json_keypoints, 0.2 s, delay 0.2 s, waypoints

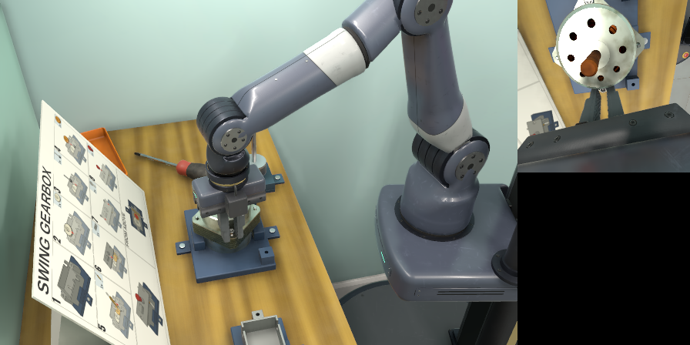R 475 184 84, -1 -1 -100, -93 -37 1, 13. Base. Camera 417 885 791, 1 -77 -63, -100 0 -1
{"arm": {"points": [476.2, 184.9, 204.1, 491.0, 189.9, 84.0, 460.0, 177.5, 84.3]}, "base": [0.0, 0.0, 0.000]}

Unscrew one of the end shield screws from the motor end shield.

{"arm": {"points": [478.6, 184.4, 203.8, 491.0, 181.2, 83.7, 465.1, 185.8, 83.8]}, "base": [-0.1, 0.1, 0.000]}
